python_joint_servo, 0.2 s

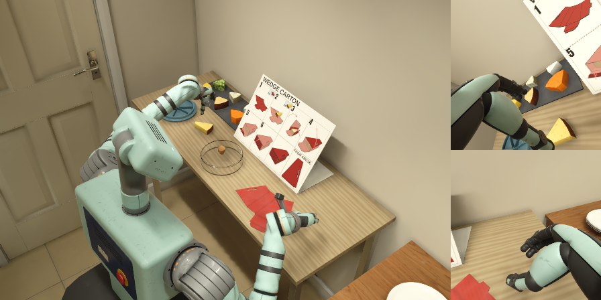R joints 21 12 -16 117 25 -94 119, 525 -130 108, 48 57 -67, 70 -71 -11, 40, tips 13 13 104, 18 66 105, 4 65 105. L joints 47 54 -14 73 57 -83 50, 634 476 181, 13 12 -98, -93 -32 -16, 78, tips 13 6 105, 18 -84 106, 3 -84 105. Torso joints 288. Base. Camera -286 -695 1249, 49 57 -66, 75 -66 -2
right.servo_j([0.360, 0.214, -0.283, 2.049, 0.432, -1.643, 2.071])
right.gripper.move(0.040)
right.move_thumb(0.013, 0.013, 0.104)
right.move_index(0.018, 0.066, 0.105)
right.move_middle(0.004, 0.065, 0.105)
left.servo_j([0.825, 0.948, -0.236, 1.283, 0.998, -1.448, 0.878])
left.gripper.move(0.078)
left.move_thumb(0.013, 0.006, 0.105)
left.move_index(0.018, -0.084, 0.106)
left.move_middle(0.003, -0.084, 0.105)
torso.move(0.288)
base.move(0.000, 0.000, 0.000)

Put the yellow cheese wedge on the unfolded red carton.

right.move_thumb(0.013, 0.013, 0.105)
left.servo_j([0.869, 0.919, -0.314, 1.116, 0.858, -1.317, 0.752])
left.move_index(0.018, -0.085, 0.105)
left.move_middle(0.003, -0.085, 0.105)
